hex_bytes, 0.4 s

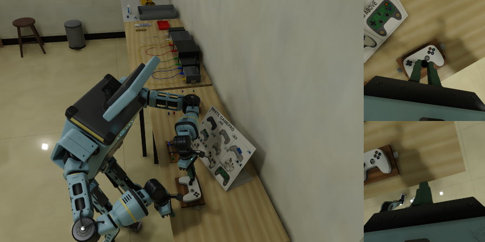R -18 1242 809, 35 93 4, 12 0 -99, 0. L 80 1227 1035, 28 95 -17, -50 -1 -87, 17. Base. Camera 1364, 1 64 77, 100 -2 0

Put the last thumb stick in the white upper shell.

800800800800800800FFF7688A8B197C47EA8AFE96800800800
